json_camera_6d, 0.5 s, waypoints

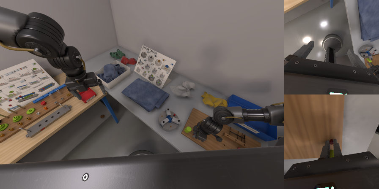R 382 293 687, 0 60 80, -45 72 -53, 13. L -259 0 489, 0 60 80, 96 -22 16, 110. Base. Camera 761, 0 -60 -80
{"right": {"position": [0.382, 0.293, 0.687], "rotation": [0.893, 0.360, -0.271, -0.450, 0.716, -0.534], "gripper": 0.013}, "left": {"position": [-0.259, 0.000, 0.489], "rotation": [-0.277, -0.768, 0.577, 0.961, -0.224, 0.163], "gripper": 0.110}, "base": [0.000, 0.000, 0.000]}

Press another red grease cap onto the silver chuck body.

{"right": {"position": [0.382, 0.270, 0.656], "rotation": [0.888, 0.369, -0.275, -0.460, 0.712, -0.530], "gripper": 0.000}, "left": {"position": [-0.259, 0.000, 0.489], "rotation": [-0.277, -0.768, 0.577, 0.961, -0.223, 0.163], "gripper": 0.110}, "base": [0.000, 0.000, 0.000]}
